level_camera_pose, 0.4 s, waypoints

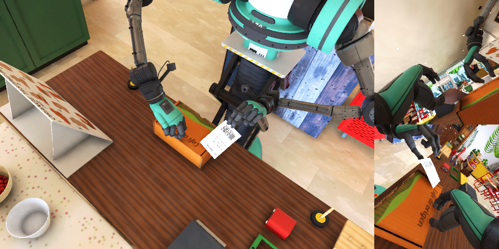R 3 769 553, 2 100 0, 76 -2 -65, 28, tips 15 25 125, 24 68 125, 6 68 125, -10 41 66, -22 39 59. L 193 724 545, -66 34 -67, 24 94 25, 41, tips 15 -19 124, 23 -75 126, 6 -75 126, -10 -40 66, -21 -39 60. Base. Camera 1750, 5 80 60, 100 -6 0
R501692388502600500576498435028t500500500i500500500m500500500r500500500l500500500 L548681386434534433524594525041t500500500i500500500m500500500r500500500l500500500 B500500500

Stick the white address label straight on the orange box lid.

R501695388502600499576498435028 Lt500500499
